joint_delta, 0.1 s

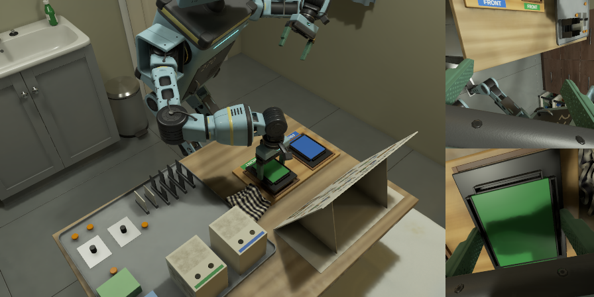R joints 110 49 -82 91 -97 90 56, 559 -308 56, 0 0 -100, -27 -96 0, 93. L joints 101 50 -46 124 -70 75 -138, 410 100 265, 0 -74 -68, -51 -58 63, 110. Torso joints 372. Base. Camera 971 -1123 1029, -43 57 -69, 82 57 -4

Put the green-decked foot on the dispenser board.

R490500498497493489498489 B500500500
